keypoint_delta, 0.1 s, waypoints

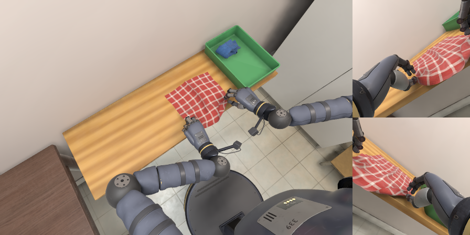R 231 720 346, -33 86 38, -57 -50 65, 8, tips 16 38 123, 24 62 125, 6 59 124, -10 41 60, -22 41 54. L 57 722 228, -27 83 49, 40 56 -73, 10, tips 16 -36 123, 24 -61 125, 6 -62 125, -10 -40 60, -21 -40 54. Base. Camera 751, -1 94 34, 100 1 0

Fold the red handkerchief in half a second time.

R500500500519517479482484522t499480502i500512501m500515502r500500502l501499505 L499498500513517476490484520t499517501i500487500m500487501r500500503l500501504 B500500500
